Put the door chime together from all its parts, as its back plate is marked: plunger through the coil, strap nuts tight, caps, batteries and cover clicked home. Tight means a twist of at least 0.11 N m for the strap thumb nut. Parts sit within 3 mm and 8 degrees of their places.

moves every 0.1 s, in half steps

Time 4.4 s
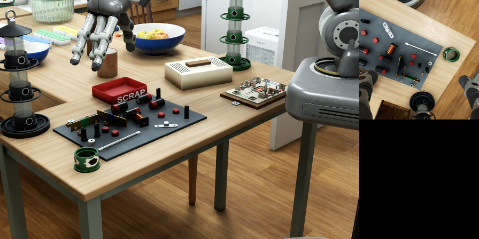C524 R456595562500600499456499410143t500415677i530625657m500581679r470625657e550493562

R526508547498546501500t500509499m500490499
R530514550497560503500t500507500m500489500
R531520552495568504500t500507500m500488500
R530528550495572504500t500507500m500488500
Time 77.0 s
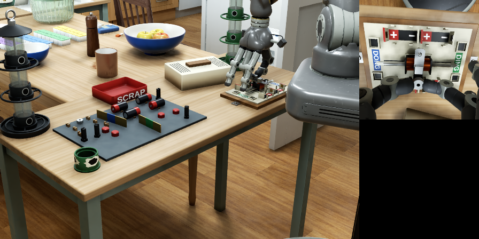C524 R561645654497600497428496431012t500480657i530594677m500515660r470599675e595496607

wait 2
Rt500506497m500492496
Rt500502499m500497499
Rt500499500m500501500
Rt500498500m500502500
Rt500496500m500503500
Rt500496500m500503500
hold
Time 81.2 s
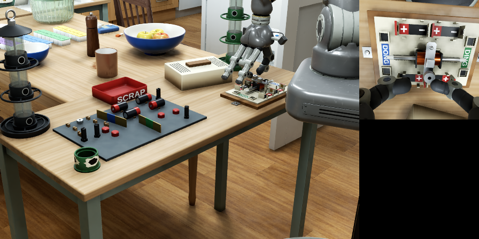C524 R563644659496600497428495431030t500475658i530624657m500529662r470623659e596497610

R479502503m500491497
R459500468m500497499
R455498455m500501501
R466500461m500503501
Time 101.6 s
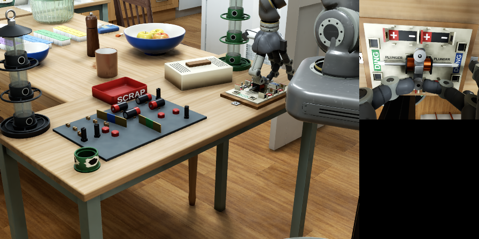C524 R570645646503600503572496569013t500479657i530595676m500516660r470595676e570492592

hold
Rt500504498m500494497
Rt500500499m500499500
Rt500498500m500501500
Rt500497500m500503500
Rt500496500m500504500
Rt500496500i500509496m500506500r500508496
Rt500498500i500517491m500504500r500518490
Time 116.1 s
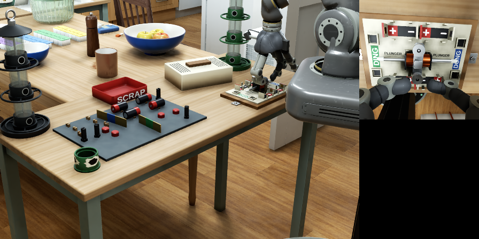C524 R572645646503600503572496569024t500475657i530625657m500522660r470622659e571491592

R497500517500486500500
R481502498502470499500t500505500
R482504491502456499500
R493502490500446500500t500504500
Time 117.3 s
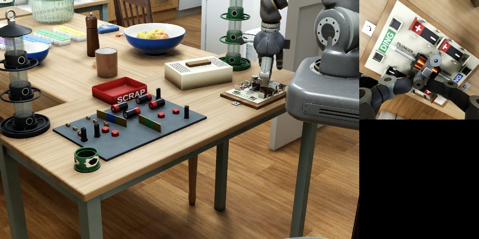C524 R570645646502600504528495596022t500476658i530625657m500522660r470623659e575491594

Rt500504500m500495500
Rt500499500m500495500
Rm500498500
Rt500506496i500497503m500490494r500497502
Rt500514492i500493506m500480487r500493506
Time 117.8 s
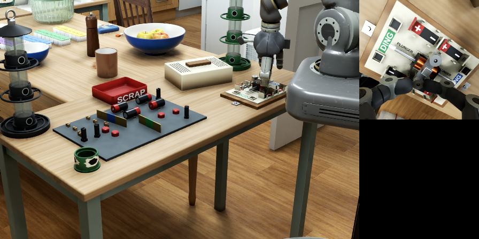C524 R570645646502600504528495596013t500479657i530624658m500516659r470622658e575491594

Rt500518489i500493506m500473482r500492506
R500498500500502500500i500492506m500475484r500492506
R500500500501514502500t500517491i500492506m500474484r500492506
R497500499501528502500i500492506r500492505
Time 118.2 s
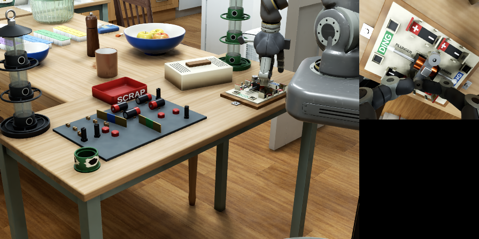C524 R570646646501600504532495594011t500481657i530615665m500515659r470614665e575491594

R497500499498538501500i500492505r500492505
R498500501498542501500t500517490i500492505m500473483r500492505
R500500500500544500500i500492505r500492504
R500500500500546500500i500492504r500492504e486504498
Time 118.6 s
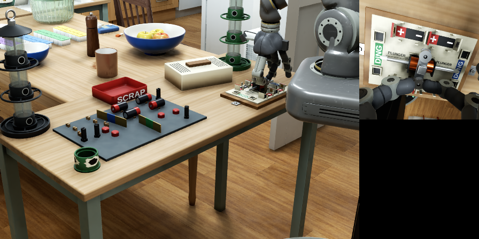C524 R570645646502600504563496577011t500481657i530604672m500515659r470602672e572491593

R500500500499548498500r500493504
R500500500499546498500
R500500500500544500500i500495502r500495503
R499500498498544501500
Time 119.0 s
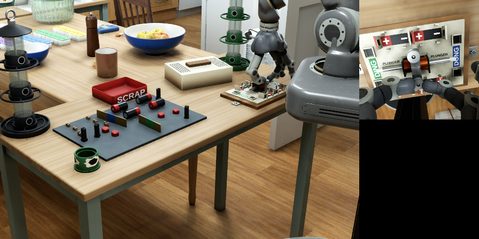C524 R570645646504600503584495554010t500481657i530598675m500515659r470597675e568492592

R499500498498540501500
R499500498500532500500
R499500498500518500500
hold
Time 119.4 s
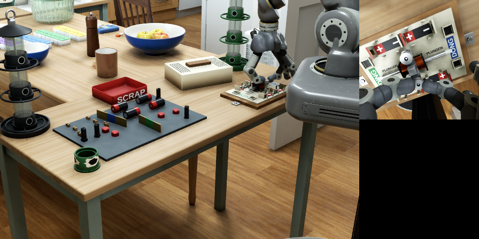C524 R570645646504600501594496533010t500482657i530595676m500515659r470595676e565493592

hold
R500500500500510500500
R500502500500520500500
R500502500501514502500
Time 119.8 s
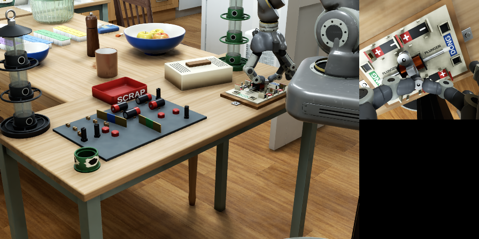C524 R570645646504600501597496524010t500482657i530595676m500515659r470595676e564494592

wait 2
Rt500512493m500480488
Rt500504498m500492497
Rt500499500m500500501
Rt500498500m500502500
R500502500t500497500m500503500
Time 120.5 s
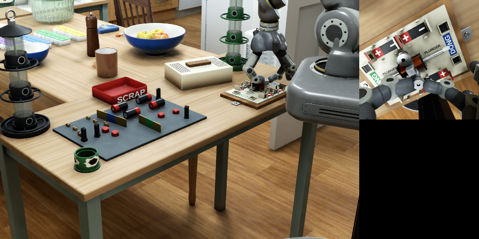C524 R570645646504600501597496523014t500480657i530595676m500517660r470595676e564493591

Rt500496500m500503500
Rt500495500i500514493m500506500r500514492
Ri500520489r500520489
Rt500498500i500520488m500503500r500520488
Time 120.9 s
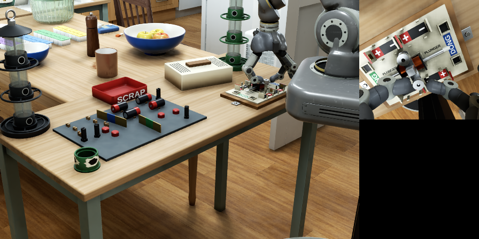C524 R570646646504600501597496524024t500475657i530610668m500522660r470610668e564493592

Ri500515489r500516489
R500500500500496500500t500500501i500510492r500511492
R500498500500468500500i500507494r500507494
R500498500500438500500
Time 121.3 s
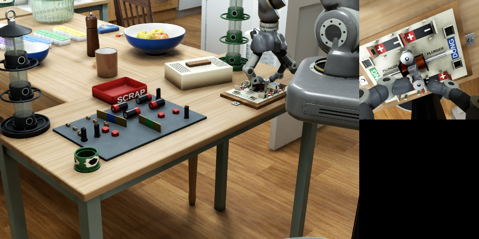C524 R570645646503600502591496540024t500475658i530623659m500522660r470622659e566493592

R500498500500426500500i500502498r500502498
R500500500500424500500r500503497
R500500500500424500500i500501499
R500502500500430500500r500504496
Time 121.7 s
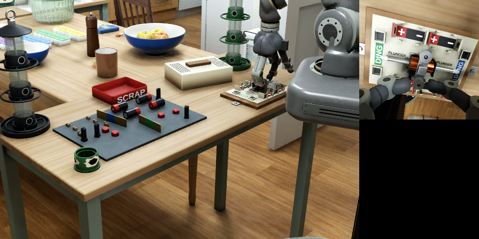C524 R570645646502600504554496584024t500475658i530624657m500522660r470622660e572492593

R500500500500458500500
R500500500500486500500
hold
hold
Rt500504500m500496501r500503497
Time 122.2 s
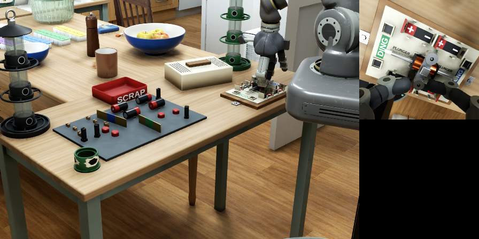C524 R570646646502600504542496590024t500475658i530624657m500522660r470622660e574491594

Rt500505500
Rt500505500m500495500
Rt500504500m500495500
Rt500499500m500495500
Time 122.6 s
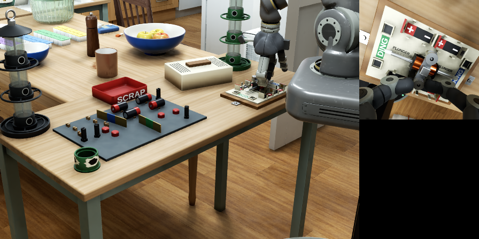C524 R570646646502600504543496590015t500479658i530624657m500518660r470621660e574491594

Rt500499499m500499499
Rt500506496i500497503m500489494r500501499
Rt500513492i500493506m500480487r500498502
R500500500500502500500t500518490m500473482r500494504
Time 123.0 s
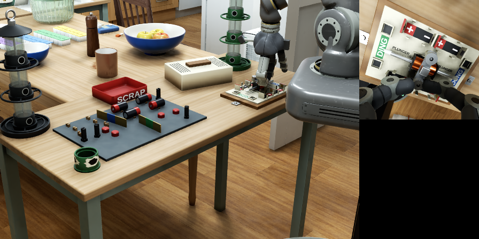C524 R570646646502600504543496590011t500480657i530622659m500515659r470620662e574491594

R499498498500512500500t500516491i500492506r500493506
R499498498500524500500t500517491i500492506m500473483r500492506
R500498500500530500500i500492506r500492505
R500498500500534500500i500492505r500493505
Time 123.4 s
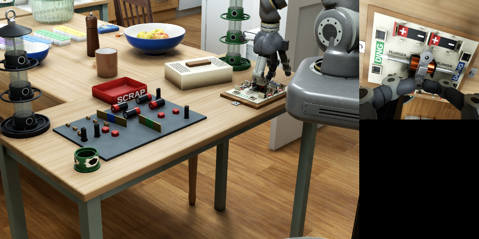C524 R570646646502600503559496581010t500482657i530611668m500515659r470609669e572492593

R500500500500536500500i500492505m500473482r500494503
R500500500500536500500i500492505r500495503
R500500500500538500500i500492505r500497502e491502500
R500500500500536500500r500495502
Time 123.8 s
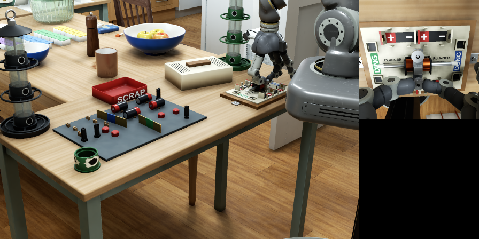C524 R570646646503600503579496561010t500482657i530601674m500515660r470604673e570492593

R500500500500532500500r500497501
R499500498498528501500
R499500498498518501500r500496502
hold
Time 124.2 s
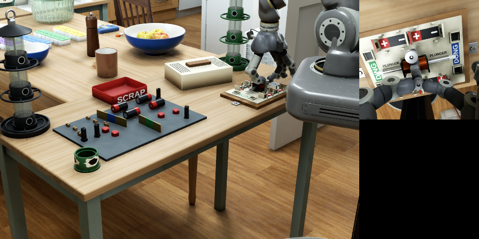C524 R570646646503600502588496548010t500482657i530599675m500515660r470599675e568492592

hold
R500500500500512500500
R500500500500522500500r500498501
R499500498500516500500
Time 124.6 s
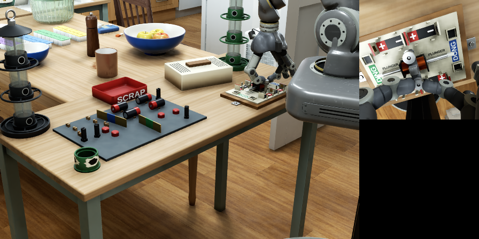C524 R570646646504600502592496540010t500482657i530599675m500515660r470596676e567493592

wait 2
Rt500513493m500478487
Rt500504498m500492496
Rt500499500m500500501
Rt500498500m500502500
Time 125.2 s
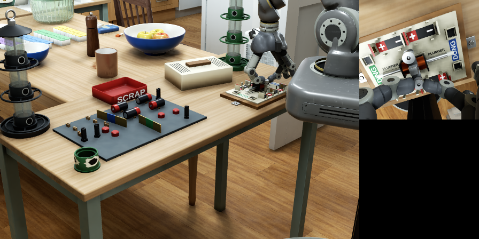C524 R570645646504600502592496539012t500481657i530599675m500516660r470595676e566493592

Rt500497500m500502500
Rt500496500m500503499
Rt500494500i500512492m500505499r500514492
Rt500496500i500515491m500505499r500517490
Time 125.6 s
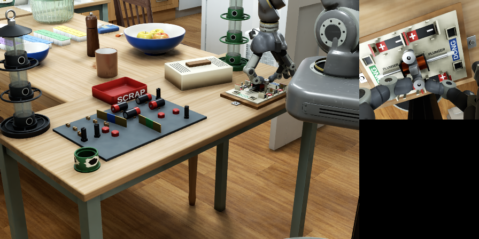C524 R570646646503600502592496538020t500477657i530602674m500520660r470598675e566493592

Rt500498500i500516490m500503500r500518489
Rt500500501i500513490r500516489
R501500502500496500500i500507494r500512490
R501498502500480500500i500505496r500508493
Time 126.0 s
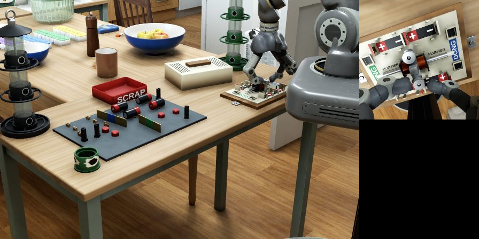C524 R570646646503600502592496540025t500475658i530617664m500523660r470621660e567493592

R498496501500462500500i500503497
R496496502500454500500i500505496r500503497
R495496504500456500500i500505495r500503497
R488498512500474500500r500503497
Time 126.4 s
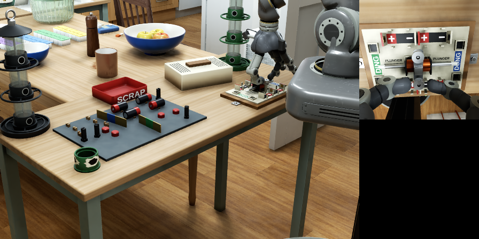C524 R569645647503600503575496566024t500475658i530622660m500523660r470619662e570492592

R481498520500492500500r500503497
R473500528500498500500r500503497
R470502531500492500500r500503497
R475502527500468500500
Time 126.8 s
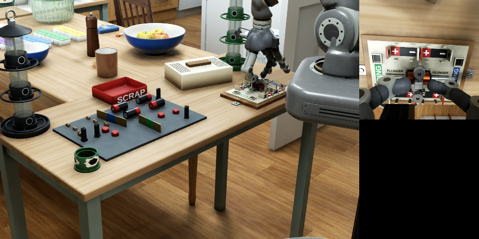C524 R565645652503600503571496570024t500475658i530624657m500523660r470616664e567494595

R482502519500444500500r500505496
R491502509500436500500r500506495
R499504503501442502500r500505496
R500502500501466502500r500505496
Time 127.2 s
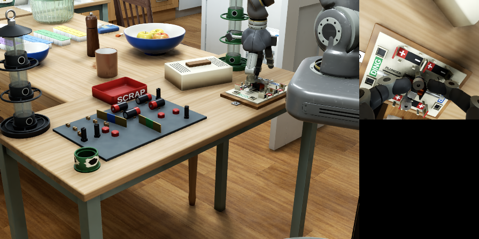C524 R561646655501600504532496595024t500475658i530624657m500523660r470619662e570494598

Rr500505496
Rr500505496
hold
Rt500504500m500496501
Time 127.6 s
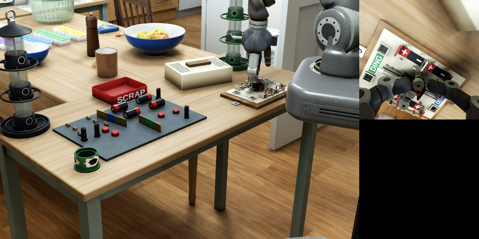C524 R561646655501600504528496596024t500475658i530624657m500523660r470623658e571494598

Rt500505500
Rm500495500
Rt500504500m500494500
Rt500498500m500494500
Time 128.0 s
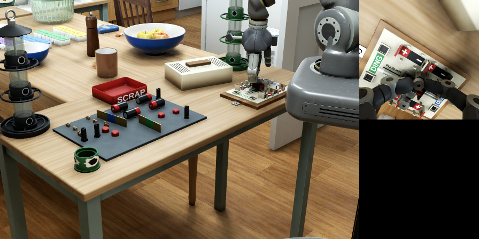C524 R561646655501600504528496596015t500479658i530624657m500518661r470623659e571494598

Rt500499499m500499499
Rt500506496i500497503m500489493r500499500
Rt500514492i500495505m500480486r500496503
R502500499500502500500t500518489i500492506m500473482r500493505
R502500499500514500500t500517490i500492506m500475483r500494505
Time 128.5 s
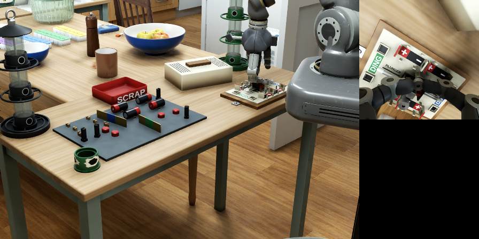C524 R561646655501600504529496596011t500481657i530620661m500515659r470614666e571494598

R502498499500528500500t500517491i500492506m500473483r500496503
R500498500500536500500i500492505r500498501
R500500500500542500500i500492505r500498501
R500500500500544500500i500492505r500497502
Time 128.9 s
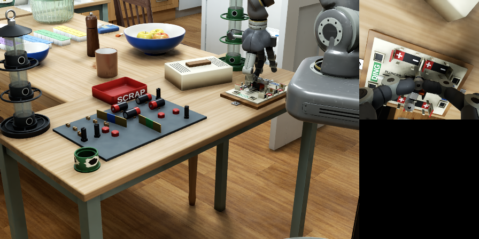C524 R562646655502600504553496585010t500481657i530609668m500515659r470609669e568495597

R500500500500546500500i500492505r500494503
R502500499500546500500i500492505
R502500499500544500500i500491504r500496502
R502500499498544501500r500494503
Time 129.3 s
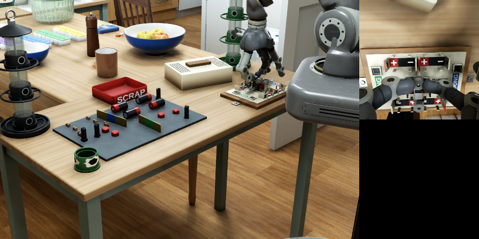C524 R562646655503600503579496561010t500481657i530599674m500515659r470603672e563496596

R500500500498544501500i500495502r500494503
R499500498500538500500
R499500498500530500500r500496502
R499500498500518500500
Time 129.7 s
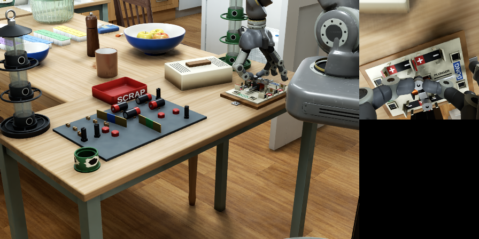C524 R562646655504600501594496535010t500481657i530595676m500515660r470597675e560497595

hold
hold
R502500499500510500500e505500502
R501500497500520500500
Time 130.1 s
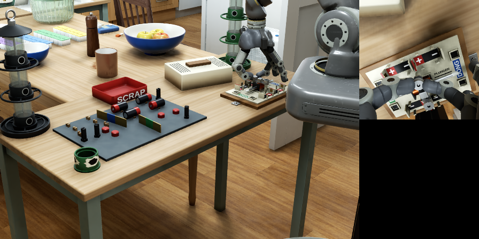C524 R562646655504600501595496531010t500481657i530595676m500515660r470596676e559497595

R499500498500514500500
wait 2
Rt500513493m500478487r500499500
Rt500504498m500492496
Rt500499500m500500501r500501500
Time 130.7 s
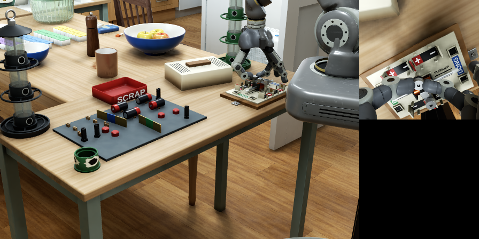C524 R562646655505600501597495523011t500481657i530595676m500515660r470595676e559497595

Rt500498500m500502500r500501500
Rt500497500m500502500
Rt500496500m500503499
Rt500495500i500514493m500505499r500514492
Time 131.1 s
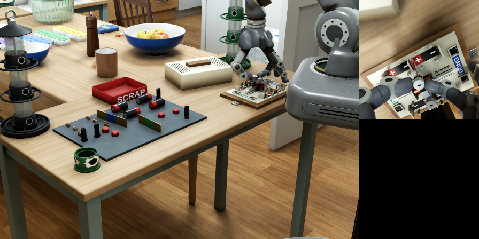C524 R562646655504600501597495523017t500478657i530595676m500519660r470596676e559497595

Rt500497500i500517491m500505499r500520487
Ri500517490m500503500r500520487
Rt500500501i500516489r500515489
R501500502501494502500i500513490m500500501r500510493
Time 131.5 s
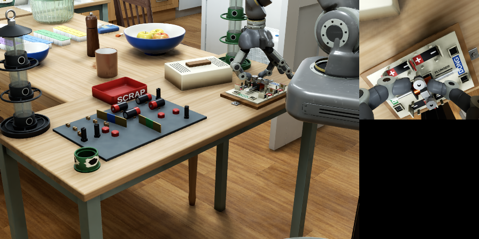C524 R562646655504600501597495523024t500475657i530612667m500523659r470616664e559497595

R501498502501468502500i500509492r500506495
R502498499500440500500i500505496r500503497
R500498500500426500500r500502498
R498500501500424500500i500501499
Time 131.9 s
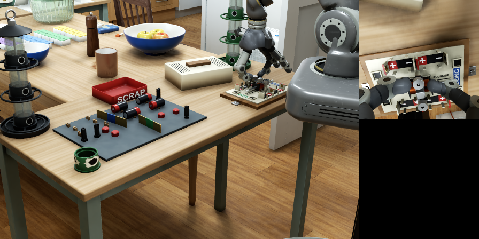C524 R562645655503600503580496559024t500475658i530625657m500523660r470624658e564496596

R500500500500424500500
R500502500500430500500i500501499
R500502500500458500500i500505496
R500500500500486500500i500505496
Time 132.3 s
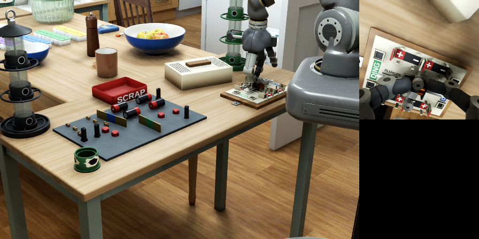C524 R562646655502600504545496589024t500475658i530622660m500523660r470625657e569495598

Ri500502498
hold
Rt500504500m500495500
Rt500505500
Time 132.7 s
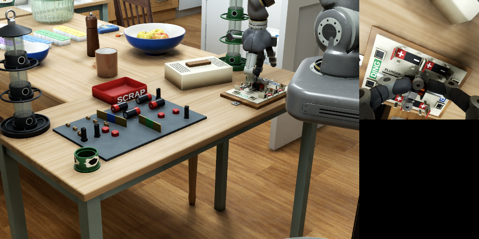C524 R562646655502600504543496590023t500476658i530623659m500522660r470625657e570495598

Rm500495500
Rt500504500i500502498m500495500
Rt500498500m500495500
Rt500499499m500499499
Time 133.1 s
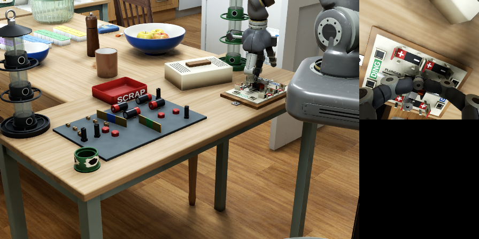C524 R562646655502600504543496590015t500478658i530622659m500516661r470625657e570495598

Rt500506496i500500499m500489494r500497503
Rt500514492i500497502m500480487r500493506
R499500498500502500500t500518490i500494505m500473482r500493506
R499498498500512500500i500494504r500492506
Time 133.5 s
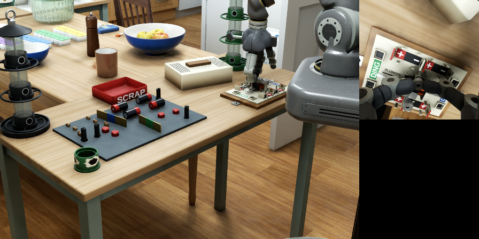C524 R562646655502600504545496589010t500481657i530614666m500515659r470618662e569495598

R500498500500524500500t500517491i500495503m500473483r500492506
R500500500500532500500i500496502m500473482r500492506
R500500500500534500500r500492505
R500500500500536500500i500503498r500492505
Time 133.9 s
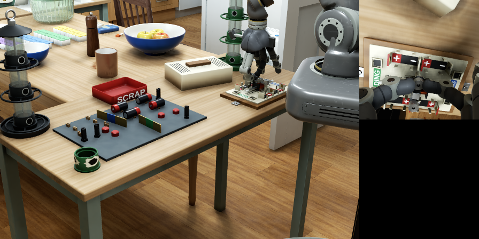C524 R562646655502600503565496576010t500481657i530604673m500515660r470608669e567495597

R500500500500536500500i500504497r500492505
R500500500500536500500r500492505
R500500500498536501500r500493504
R500500500498532501500
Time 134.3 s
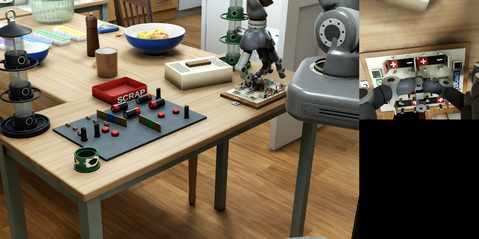C524 R562646655503600502583496556010t500481657i530602674m500515660r470600675e564496596

R500500500500526500500
R500500500500516500500
hold
Rm500472481r500498500
hold
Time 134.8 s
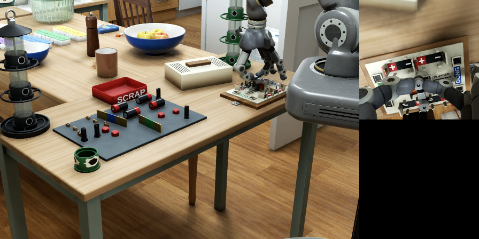C524 R562646655503600502588496548010t500481657i530602674m500515660r470597675e562496596

R500500500500504500500r500498501
R500500500500512500500
R499500498500520500500
hold
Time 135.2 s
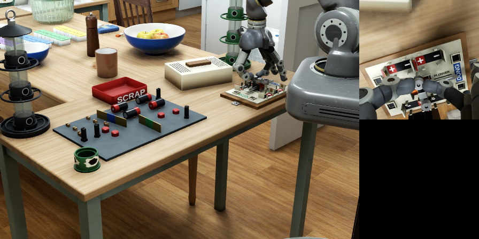C524 R562646655504600502592496539010t500482657i530602674m500515660r470596676e561497595

R500500500500506500500
hold
hold
Rt500509496i500503498m500484492
Rt500499500i500501500m500499500
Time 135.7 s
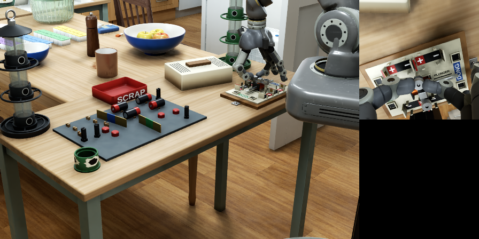C524 R562645655504600502592496539011t500481657i530601674m500515660r470596676e561497595

Rt500498500m500501500
Rt500497500i500501499m500502500
Rt500497499m500503499
Rt500495500i500507496m500506499r500508496
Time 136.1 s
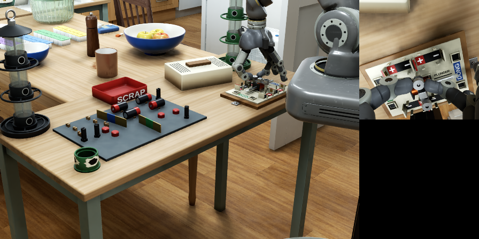C524 R562646655504600502592496538017t500478657i530602674m500519660r470596676e561497595

Ri500515490r500517490
Rt500498501m500503500r500517490
Ri500510493r500516489
Ri500508493r500513490
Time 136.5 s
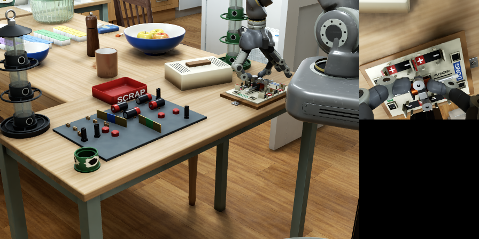C524 R562646655504600502592496538024t500475658i530616664m500522660r470614666e561497595

R500498500500488500500i500506495r500510492
R500496500500470500500i500508493
R502496499500458500500r500503497
R503496497500452500500i500504496
